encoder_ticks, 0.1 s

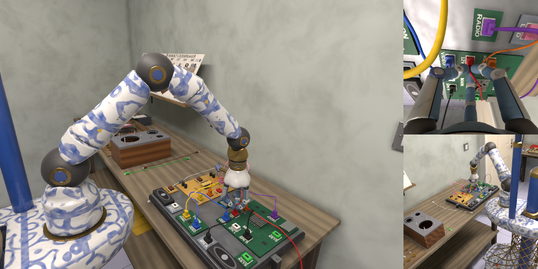R joints 23 38 5 97 -7 43 11, 531 -174 91, 3 -4 -100, 91 -42 4, 4, tips 0 -13 144, 8 4 146, -7 3 146. Torso joints 564. Base. Camera 17 -637 588, 57 75 -33, 80 -60 2
2307,2485,2101,3148,1968,2535,2170,4,0,-13,144,8,4,146,-7,3,146,564,0,0,2048

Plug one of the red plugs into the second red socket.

2307,2485,2101,3149,1969,2536,2170,12,0,-22,145,11,5,146,-10,6,146,564,0,0,2048
